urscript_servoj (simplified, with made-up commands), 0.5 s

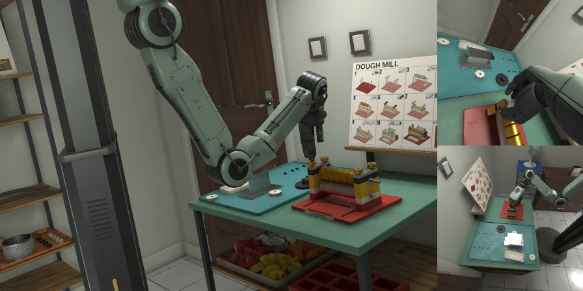R joints -16 14 111 31 -101 -44, 517 248 930, 0 0 -100, 29 96 0, 33, tips 19 30 149, 31 82 150, 8 82 150, -13 48 80. Torso joints 665. Base. Camera -1 -1158 1300, 16 97 -20, 97 -19 -16
servoj([-0.2873, 0.2496, 1.9320, 0.5390, -1.7601, -0.7655])
rq_move(182)
set_thumb([0.019, 0.030, 0.149])
set_index([0.031, 0.082, 0.150])
set_middle([0.008, 0.082, 0.150])
set_ring([-0.013, 0.048, 0.080])
set_torso([0.665])
set_base([0.000, 0.000, 0.0000])

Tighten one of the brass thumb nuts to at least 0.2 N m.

servoj([-0.2911, 0.2190, 1.9040, 0.5272, -1.7015, -0.7950])
rq_move(209)
set_thumb([0.019, 0.038, 0.149])
set_index([0.031, 0.076, 0.150])
set_middle([0.008, 0.075, 0.150])
set_ring([-0.013, 0.048, 0.079])
set_base([0.000, 0.000, 0.0001])
